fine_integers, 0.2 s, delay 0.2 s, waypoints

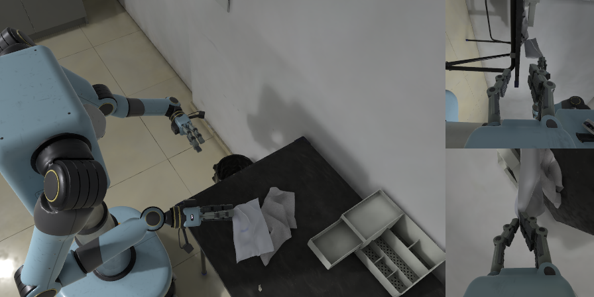R 370 -335 152, 91 -38 -14, 10 56 -82, 2. L 465 21 1, 0 -100 -2, 1 -2 100, 36. Camera 59 -737 1185, 33 48 -81, 84 -54 2
37014,-33502,15240,-5251,17487,-10034,224,46490,2112,76,15880,49,-98,3620

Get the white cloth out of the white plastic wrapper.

34762,-32068,12912,-6566,17121,-10437,0,46474,2138,111,15904,53,-108,3621
